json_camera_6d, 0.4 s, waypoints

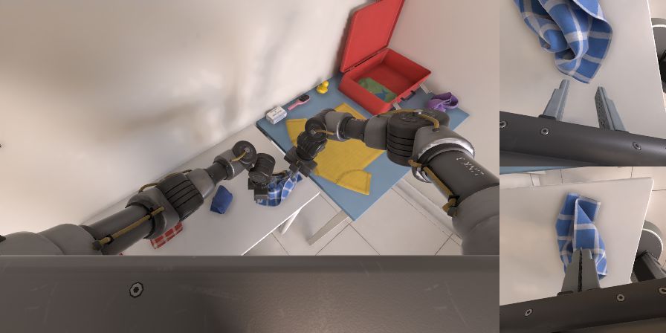R 172 32 877, -14 53 84, 72 63 -28, 2. L 39 110 860, 0 50 86, -1 86 -50, 38. Base. Head 0 60. Camera 1621, 0 -50 -87
{"right": {"position": [0.172, 0.032, 0.877], "rotation": [0.679, -0.565, 0.468, 0.721, 0.633, -0.283], "gripper": 0.002}, "left": {"position": [0.039, 0.110, 0.860], "rotation": [1.000, 0.011, -0.009, -0.014, 0.864, -0.503], "gripper": 0.038}, "base": [0.000, 0.000, 0.000], "head": [0.000, 1.046]}

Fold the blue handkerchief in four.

{"right": {"position": [0.172, 0.032, 0.877], "rotation": [0.680, -0.565, 0.468, 0.721, 0.633, -0.283], "gripper": 0.000}, "left": {"position": [0.045, 0.118, 0.873], "rotation": [0.984, 0.155, -0.091, -0.179, 0.853, -0.490], "gripper": 0.038}, "base": [0.000, 0.000, -0.001], "head": [0.000, 1.046]}
